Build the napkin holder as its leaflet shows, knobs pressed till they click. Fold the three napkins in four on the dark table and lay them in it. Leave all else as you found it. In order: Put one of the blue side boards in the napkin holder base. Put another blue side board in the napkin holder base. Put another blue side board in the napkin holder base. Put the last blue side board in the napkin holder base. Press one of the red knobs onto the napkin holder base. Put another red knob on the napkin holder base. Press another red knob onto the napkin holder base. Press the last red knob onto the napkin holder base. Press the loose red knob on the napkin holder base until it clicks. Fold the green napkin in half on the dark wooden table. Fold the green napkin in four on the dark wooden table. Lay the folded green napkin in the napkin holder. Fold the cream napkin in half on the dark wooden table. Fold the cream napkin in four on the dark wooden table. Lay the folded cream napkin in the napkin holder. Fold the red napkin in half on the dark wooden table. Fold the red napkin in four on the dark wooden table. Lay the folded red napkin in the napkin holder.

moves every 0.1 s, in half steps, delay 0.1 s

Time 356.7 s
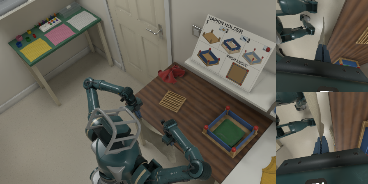C552 R497855423500600500574500568002e526785355 L449855475524594475574499567002e371816523

R505504506 L504504504493500495500
R509508509 L509508507491500491500
R513510511 L513510511487500487500
R516512515 L515514513482500486500
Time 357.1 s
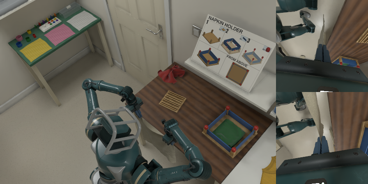C552 R499856424500600500574501568002e526786356 L451856476528591470574500567002e368819523

R518514516 L518514516478500482500
R520514518502500498500e501500514 L520516518478500480500
R520514518e499500514 L520516518478500478500
R518512516 L516514515480498482500
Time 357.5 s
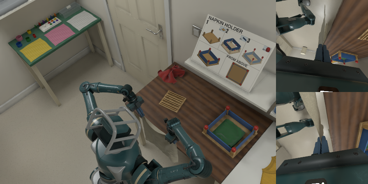C552 R503859428500600500574500568002e527786358 L455859480539581456574500567002e362825522

R516512515 L513510513484498485500
R511508509 L509506509489500491500
R507504505 L507504505493500495500
L502502504496500496500
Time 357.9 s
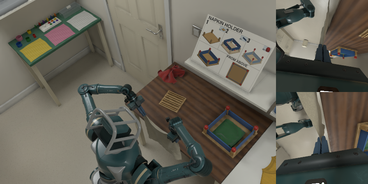C552 R505861430500600500574499568002e528787360 L457861482547572448574501568002e357829521

hold
L500500500
hold
hold
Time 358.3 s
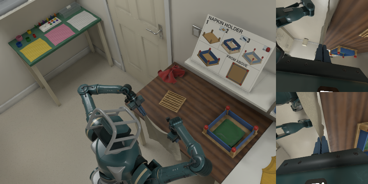C552 R506861430501600500574499568002e528787361 L458861483548570447574501568002e357829520

hold
hold
hold
hold
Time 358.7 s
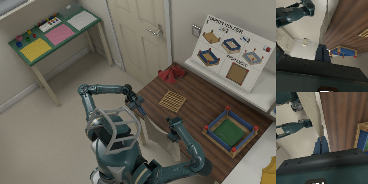C552 R506861430500600500574499568002e528787361 L458861483548570447574501568002e357829520

hold
hold
hold
hold
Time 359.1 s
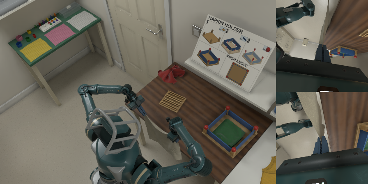C552 R506861430500600500574499568002e528787361 L458861483548570447574501568002e357829520

hold
hold
hold
hold
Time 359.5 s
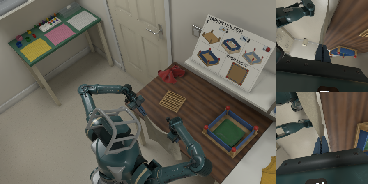C552 R506861430500600500574499568002e528787361 L458861483548570447574501568002e357829520

hold
hold
hold
hold
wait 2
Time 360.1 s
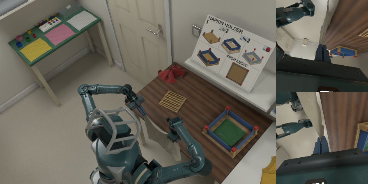C552 R506861430500600500574499568002e528787361 L458861483548570447574501568002e357829520

hold
hold
hold
R502502502 L502500502
R507504505 L505502506
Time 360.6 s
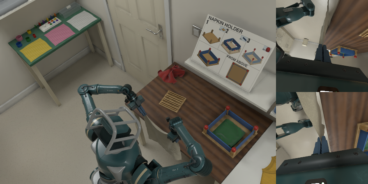C552 R506861430500600500574499568002e528787361 L458861483548570447574501568002e357829520

R513508509 L509504511
R517510512 L514504515
R522514518 L520504520e519494506
R526516520 L522506524502500500500e523494508
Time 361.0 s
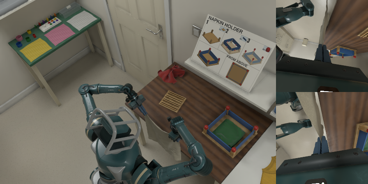C552 R508863432500600500574500568002e529789362 L459862485548570447574501568002e359830521

R530516521500500500500 L525506528e523498508
R530516523 L525508528e523502508
R530518523 L527508527e525502508
R530518523500500500500 L527510527e527500507
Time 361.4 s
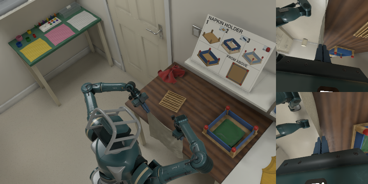C552 R514866437500600500574500568002e530791366 L465863490548571448574500568002e363829523

R533518525 L529512529
R533518527 L529512529
R531516527 L531514531
R531514527 L531514529
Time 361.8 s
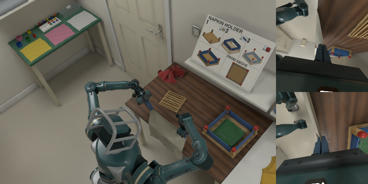C552 R521870442500600500574500568002e532794371 L471865496548571448574500568002e369829524

R533516529 L531516529
R533516529 L531516529
R533516529 L531516531
R531514529e497508530 L531516529502500500500
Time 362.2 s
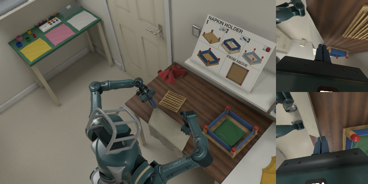C552 R527873449500600500574500568002e533797376 L478869503548570448574500568002e376831526

R531514527 L531514529
R531512527 L529512527
R531512525500500500500 L529510527
R529510525 L527510527
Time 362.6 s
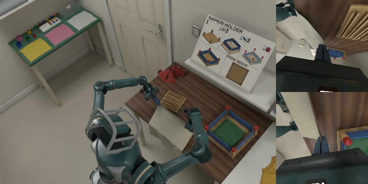C552 R534876455500600500574500568002e533800382 L484872509548571448574500567002e384833526

R526508523 L527510525e534498501
R526508523 L527508525
R528508523 L527508525
R528510523 L527508525
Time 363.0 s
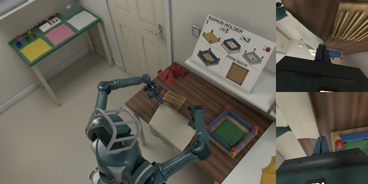C552 R539878459499600500574501568002e533804388 L490873514548571448574500567002e391833526

R526510523 L525508526
R526508523 L525508526
R526506523500500498500 L524508524
R528508523 L526508523502500500500
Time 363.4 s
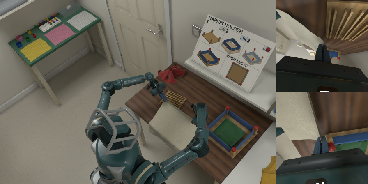C552 R546880465499600500574500568002e532808393 L496875520548570448574500568002e398834525

R528510523502500496500 L527510525504500498500
R526510523506500495500 L525510526506500495500
R526508523507500493500 L522508524507500493500
R526508522507500491500 L524508522507500493500
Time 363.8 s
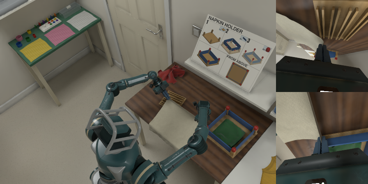C552 R551882471501600502574498568002e531812399 L502877525549571449574497567002e405836524

R526510522507500489500 L524510524507498491500
R528510521509500489500 L522510524509498491500
R526510523509500489500 L522508522509500491500
R526508523509500489500 L522508522511500491500
